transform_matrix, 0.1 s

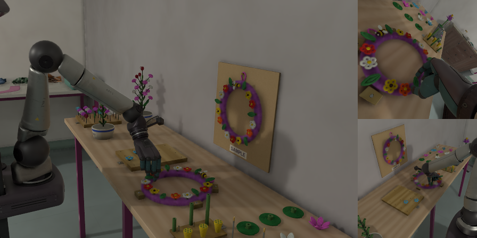R 417 -223 42, 0 0 -100, 7 -100 0, 16, tips 15 25 124, 15 69 125, 6 43 74, -10 41 66, -22 39 59. Base. Camera -92 -1206 557, 51 82 -26, 85 -52 3
matrix: 0.998 0.065 -0.004 0.417 0.065 -0.998 -0.002 -0.223 -0.004 0.002 -1.000 0.042; gripper: 0.016; thumb: 0.015 0.025 0.124; index: 0.015 0.069 0.125; middle: 0.006 0.043 0.074; ring: -0.010 0.041 0.066; little: -0.022 0.039 0.059
base: 0.000 0.000 0.000

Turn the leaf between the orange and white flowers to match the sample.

matrix: 0.999 0.036 -0.004 0.421 0.036 -0.999 -0.002 -0.226 -0.004 0.001 -1.000 0.041; middle: 0.006 0.044 0.074; little: -0.021 0.039 0.058
